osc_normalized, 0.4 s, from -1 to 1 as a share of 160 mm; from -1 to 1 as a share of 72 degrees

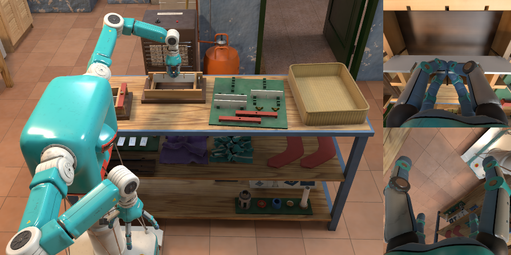R 298 -402 212, 0 0 -100, 0 100 0, 126, tips 0 -73 123, 72 0 123, 0 72 123, -72 0 123. L 336 611 114, -3 -2 -100, 71 71 -3, 2, tips 0 7 122, 8 0 123, 0 -8 123, -8 0 122. Base. Camera 553 -1112 1240, -6 75 -65, 100 5 -4

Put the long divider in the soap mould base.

[0.000, 0.000, 0.000, 0.000, 0.000, 0.000, -1.00, 0.000, 0.000, 0.000, 0.000, 0.000, 0.000, 0.000, 0.000, 0.000, 0.000, 0.000, 0.000, 0.001, -0.002, -0.142, 0.000, 0.000, 0.000, 1.00, 0.000, 0.000, 0.000, 0.000, 0.000, -0.006, 0.000, 0.000, 0.000, 0.000, 0.000, 0.000, 0.000, 0.000, 0.000]
